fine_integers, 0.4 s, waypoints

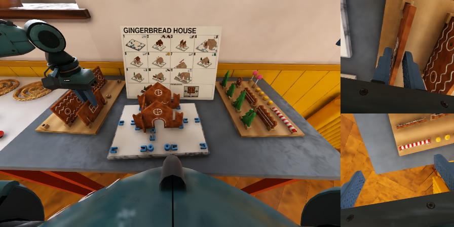R 352 -392 287, -1 1 -100, 100 0 -1, 110. L 428 306 77, 0 0 -100, 4 100 0, 19. Base. Head 1 47. Camera 109 1 358, 69 1 -73, 1 -100 0
35164,-39227,28718,-22110,-22158,35,11000,42802,30612,7711,692,31378,-6,1866,0,0,0,146,8145

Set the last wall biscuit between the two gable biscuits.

35169,-39218,28738,-22109,-22158,37,11000,42784,30601,7714,690,31290,-3,766,-1,0,0,156,8131
